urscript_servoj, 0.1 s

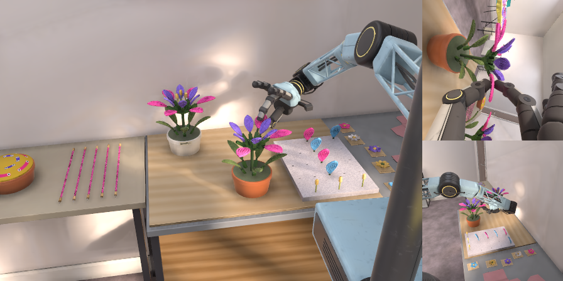R joints 7 79 20 49 37 107 -138, 766 215 218, -67 72 -20, -21 8 97, 3, tips 0 -15 176, 30 121 160, 0 11 178, -30 120 160. Torso joints 596. Camera -433 467 864, 86 -6 -51, -9 -100 -3
servoj([0.1235, 1.3858, 0.3551, 0.8558, 0.6376, 1.8749, -2.4164])
rq_move(249)
set_thumb([0.000, -0.015, 0.176])
set_index([0.030, 0.121, 0.160])
set_middle([0.000, 0.011, 0.178])
set_ring([-0.030, 0.120, 0.160])
set_torso([0.596])

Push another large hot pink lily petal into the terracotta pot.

servoj([0.1241, 1.3833, 0.3550, 0.8646, 0.6364, 1.8700, -2.4207])
rq_move(253)
set_thumb([0.000, -0.014, 0.176])
set_index([0.030, 0.122, 0.160])
set_middle([0.000, 0.010, 0.178])
